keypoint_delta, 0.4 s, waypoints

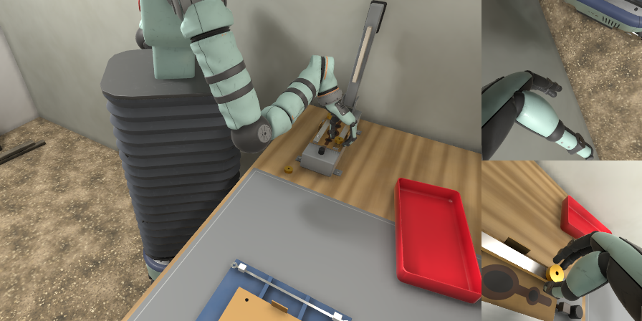R 301 525 741, 0 100 0, 72 0 -69, 28, tips 12 19 105, 20 60 106, 5 60 106. L -321 866 1253, -72 67 18, -69 -71 -12, 81, tips 13 10 103, 18 -89 104, 3 -89 105. Base. Camera 1366, 2 64 77, 100 -3 0

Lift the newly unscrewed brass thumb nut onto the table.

R500500500516501483485501516t500505500i500493500m500494500 L500500500 B500500500
